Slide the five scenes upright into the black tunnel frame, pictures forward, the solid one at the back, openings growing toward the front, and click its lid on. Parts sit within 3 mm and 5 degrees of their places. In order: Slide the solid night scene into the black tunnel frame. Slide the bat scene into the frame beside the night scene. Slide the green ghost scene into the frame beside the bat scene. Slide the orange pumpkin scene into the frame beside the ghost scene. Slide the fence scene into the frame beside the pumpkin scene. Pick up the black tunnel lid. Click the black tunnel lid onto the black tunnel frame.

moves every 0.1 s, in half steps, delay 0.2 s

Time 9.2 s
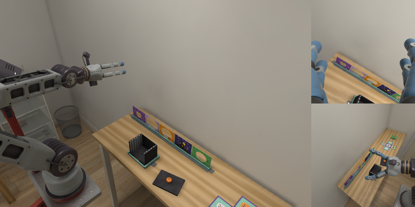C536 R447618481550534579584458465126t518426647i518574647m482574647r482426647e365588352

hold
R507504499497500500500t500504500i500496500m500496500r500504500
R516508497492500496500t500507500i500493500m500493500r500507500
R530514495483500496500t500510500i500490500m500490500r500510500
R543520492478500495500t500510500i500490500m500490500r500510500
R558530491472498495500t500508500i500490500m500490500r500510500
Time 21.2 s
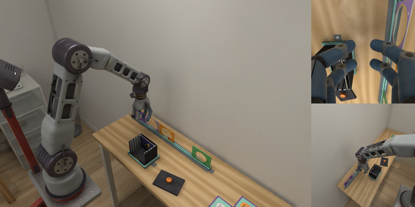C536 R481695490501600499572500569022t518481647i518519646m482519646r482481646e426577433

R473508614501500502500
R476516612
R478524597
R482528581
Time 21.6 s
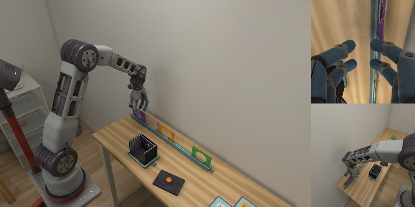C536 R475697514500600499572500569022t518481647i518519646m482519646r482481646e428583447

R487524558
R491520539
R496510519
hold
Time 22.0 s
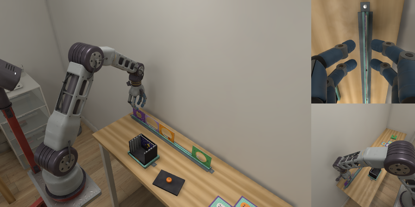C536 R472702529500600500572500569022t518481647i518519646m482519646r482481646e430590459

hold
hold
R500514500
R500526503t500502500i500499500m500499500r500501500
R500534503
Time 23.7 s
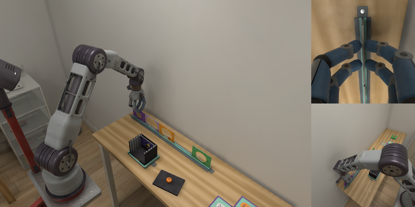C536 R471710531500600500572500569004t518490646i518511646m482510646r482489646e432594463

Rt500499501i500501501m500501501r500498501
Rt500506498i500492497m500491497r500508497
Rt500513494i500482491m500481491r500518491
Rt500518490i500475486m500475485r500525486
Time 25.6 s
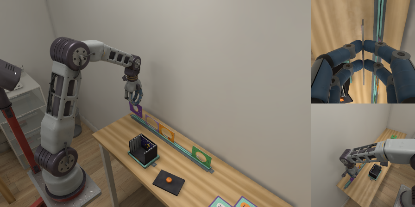C536 R469682510500600501572500570000t518494645i518507645m482506645r482493645e421578439

R536500397
R536500397
R533502396
R531504398
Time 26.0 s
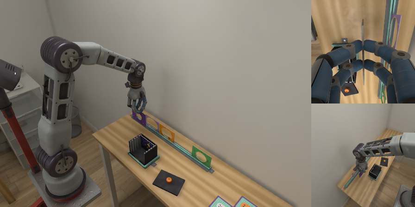C536 R476681489500600500572500570000t518494645i518507645m482506645r482493645e419574427

R526506407
R518508422
R512508443
R509506461
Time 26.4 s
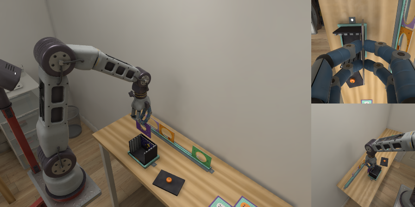C536 R482682468500600500572500570000t518494645i518507645m482506645r482493645e417572418

R504502481
hold
hold
hold
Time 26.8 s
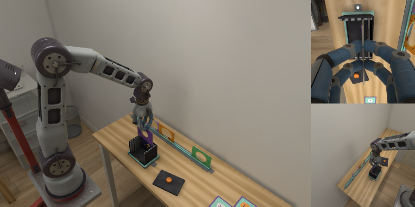C536 R484683459500600500572500570000t518494645i518507645m482506645r482493645e416571415

R498506501500498500500
R498512501
R498516501500498500500
R500518500
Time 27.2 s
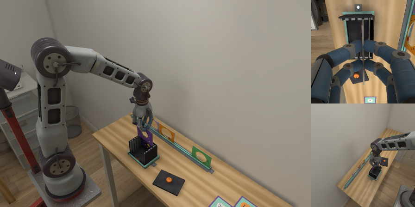C536 R484684459500600500571500570000t518494645i518507645m482506645r482493645e416571416

R501526502
R501534502
R500548500
R499556498
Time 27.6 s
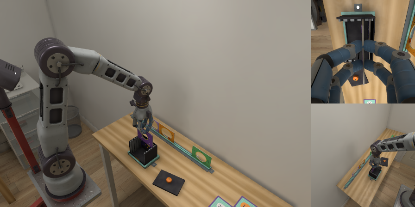C536 R484689459500600500571500571000t518494645i518507645m482506645r482493645e418572417

R500560500
R500552500
R500540500
R500526500
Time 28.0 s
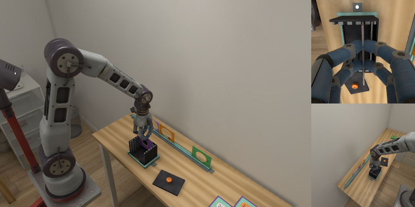C536 R484700459500600500571500571000t518494645i518507645m482506645r482493645e424574421

R500514500
hold
hold
Rt500513493i500482490m500482490r500518490
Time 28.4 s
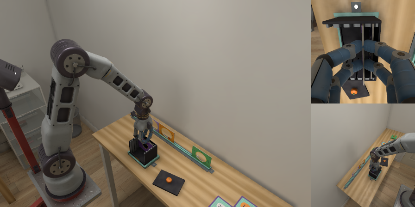C536 R484705459500600500571500571000t518494645i518507645m482506645r482493645e428575423

Rt500504498i500494497m500494497r500506497
Rt500499500i500500501m500501500r500500501
Ri500501500r500499500
hold
Rt500500499i500500499m500500499r500500499
Rt500497500i500502500m500502500r500498500
Rt500497500i500503500r500497500
Rm500502500
Rt500498500m500502500
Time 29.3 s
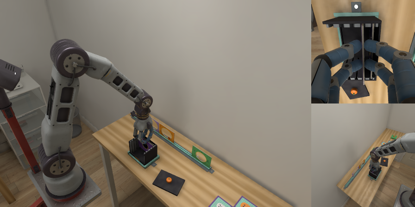C536 R484705459500600500571500571002t518491645i518509645m482509645r482491645e428575423

Rt500498501i500502501m500503501r500498501
Rt500498501i500502501r500498501
Rm500502501r500498501
hold
Rt500499500
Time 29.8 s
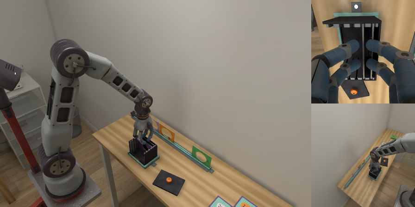C536 R484705459500600500571500571010t518487647i518513646m482513646r482487646e428575423

R500496500t500498500i500502500m500502500r500498500
R506484498t500495500i500506500m500506500r500494500
R516470497
R538460492
R559460489
R582472483
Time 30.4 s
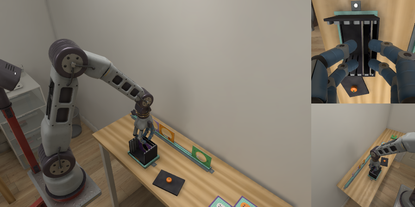C536 R485702459500600500571500571019t518482647i518517646m482518646r482482646e426575422

R595488480
R604496477
R605500479
R605500479500502500500
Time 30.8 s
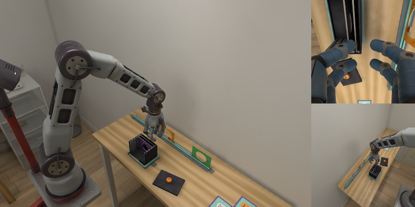C536 R501696455500600500571500570022t518481647i518519646m482519646r482481646e433577421

R603502479
R603502479
R604504477
R604512477
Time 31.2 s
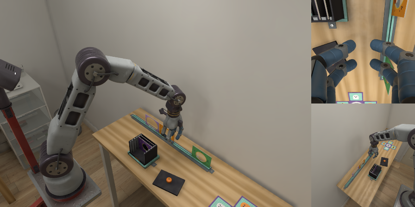C536 R522695451499600500572501570022t518481647i518519646m482519646r482481646e447583422

R600520479
R587526482
R572526486
R553522489
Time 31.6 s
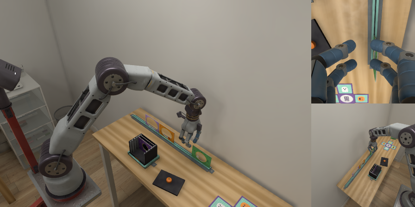C536 R544698446499600500572501570022t518481647i518519646m482519646r482481646e462594423

R536516493
R517508496
hold
R500498500
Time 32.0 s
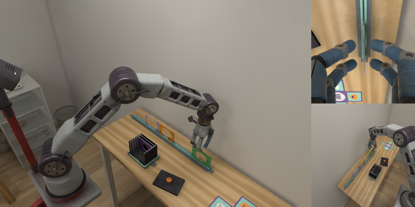C536 R555702444499600500572501570022t518481647i518519646m482519646r482481646e472602422

hold
hold
hold
R499514498
R499526496t500502500i500499500m500499500r500501500
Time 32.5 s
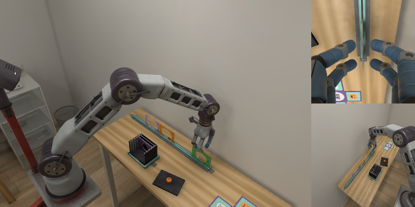C536 R556703444499600500572500570022t518481647i518519646m482519646r482481646e472602422

R500534497t500504500i500496500m500496500r500504500
R500530500t500505498i500493498m500493498r500507498
R498524501t500501500i500500501m500500501r500500501
R500512500t500500501i500499501m500499501r500501501
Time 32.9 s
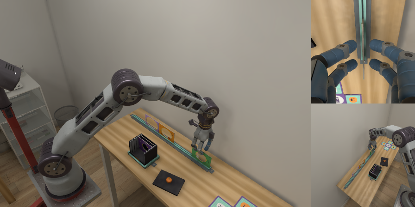C536 R556707443500600500572500570017t518484646i518517646m482517646r482483646e473603423

R500504500t500505499i500493498m500492498r500507498
Rt500500501i500499500m500499500r500501500
R500500500t500501500i500499500m500499500r500501500
Rt500503500i500499501m500499501r500502501
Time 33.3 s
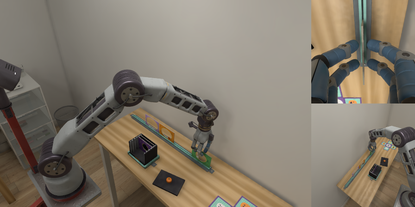C536 R556710443499600500572500570008t518488646i518512645m482512646r482488645e474605423

Rt500505500i500497501m500496501
Ri500496500r500504500
Rt500504500i500495500m500495500r500504500
Rt500505500i500495500m500494500r500504500
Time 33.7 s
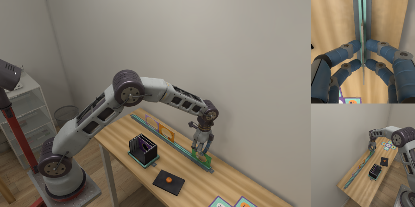C536 R556710443500600500572500570004t518491646i518511647m482511647r482489646e474605423

Rt500500501i500495500r500504500
Rt500503498i500495498m500494497r500504498
Rt500511494i500485492m500484491r500515492
Rt500519489i500476485m500475484r500525485
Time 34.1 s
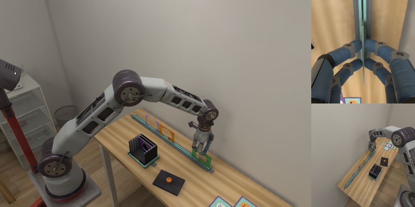C536 R556710443500600500572500570000t518492648i518508647m482508648r482492647e474605423

Rt500521488i500473483m500472482r500528483
Rt500520489i500474484m500473484r500527484
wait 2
R499484498
R496466498
R488444495
R476430494
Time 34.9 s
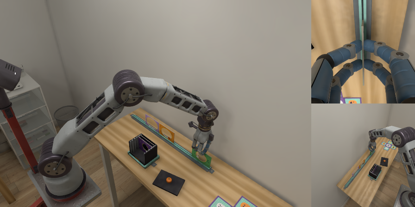C536 R556709443499600500571501570000t518494646i518506646m482506646r482493646e474604423

R458416488
R442414487
R426422490
R413436500
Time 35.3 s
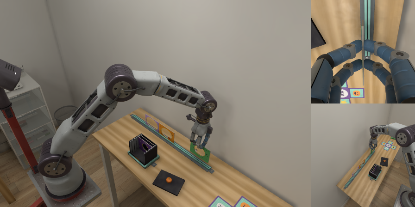C536 R551695442500600500572500570000t518494646i518506646m482506646r482493646e466596421

R403458512
R396478523
R392492531
R392498534
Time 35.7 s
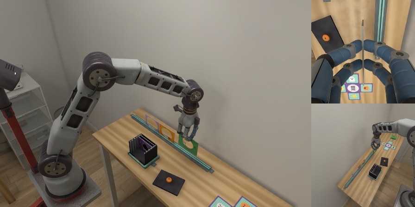C536 R534682441500600500572500570000t518494646i518506646m482506646r482493646e449584418

R393500535
R395500534
R394500532
R395502531
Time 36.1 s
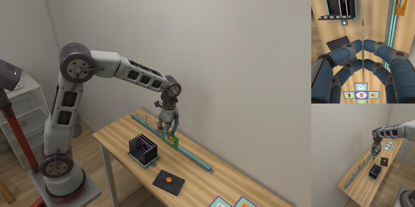C536 R512681448500600500572500570000t518494646i518506646m482506646r482493646e433576417

R404506526
R419508519
R441508511
R461506507
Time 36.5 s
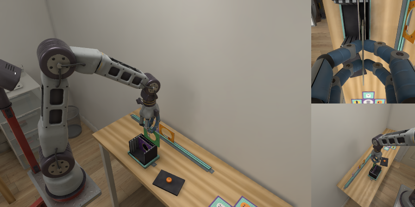C536 R490682454500600500572500570000t518494646i518506646m482506646r482493646e418572415

R481504506
hold
R500500500
hold
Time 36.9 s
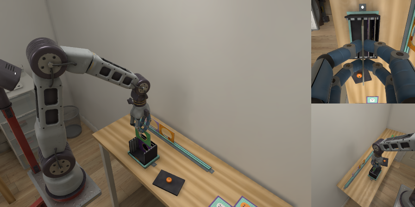C536 R481683456500600500572500570000t518494646i518506646m482506646r482493646e413571414

hold
R500506500500498500500
R500512500
R498518501502498499500
